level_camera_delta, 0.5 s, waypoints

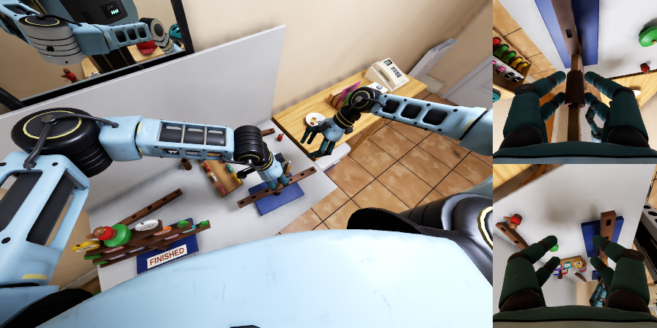R 243 512 364, -41 91 -9, 22 1 -98, 49, tips 19 -33 131, 19 32 131, -19 33 131, -19 -32 131. L 105 485 233, 46 88 10, -22 1 98, 26, tips 19 21 131, 19 -21 131, -19 -21 131, -19 21 131. Base. Head -14 60. Camera 662, 0 87 50, 100 0 0

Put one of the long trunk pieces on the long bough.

R500500500500500500501t500500500i500500500m500500500r500500500 L500551500500500500501t500500500i500500500m500509497r500491498 B500500500
